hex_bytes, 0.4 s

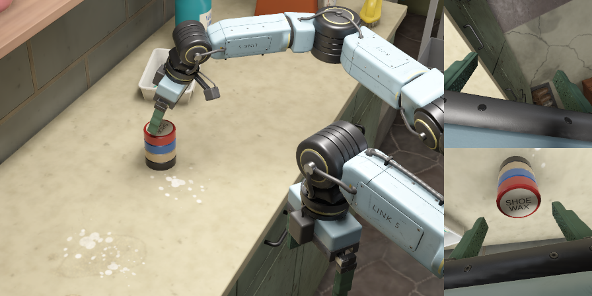R -110 945 1322, -32 94 12, -33 1 -94, 94. L 152 789 733, 0 100 0, 45 0 -90, 110. Camera 1078, 1 62 79, 100 -2 0

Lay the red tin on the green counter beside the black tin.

8398179A0800800800254800800800800800800000
